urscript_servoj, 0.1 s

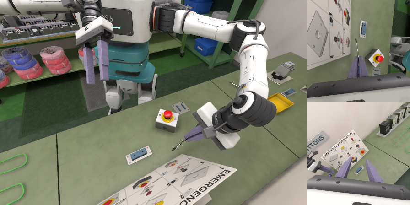R joints 107 11 -82 129 -121 97 135, 411 54 354, 75 25 -61, -10 -87 -48, 55. L joints 99 64 -106 77 -64 89 -29, 459 384 169, -16 -32 -94, -62 -71 34, 5. Torso joints 379. Base. Camera 716 279 638, -65 -9 -76, -17 99 3
servoj([1.8709, 0.1960, -1.4357, 2.2494, -2.1194, 1.6878, 2.3583]) # right
rq_move(146) # right
servoj([1.7364, 1.1117, -1.8547, 1.3464, -1.1183, 1.5461, -0.5105]) # left
rq_move(245) # left
set_torso([0.379])
set_base([0.000, 0.000, 0.0000])

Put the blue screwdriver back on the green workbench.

servoj([1.7131, 1.1473, -1.8459, 1.3345, -1.1687, 1.5332, -0.7151]) # left
rq_move(254) # left
set_base([0.000, 0.000, -0.0001])
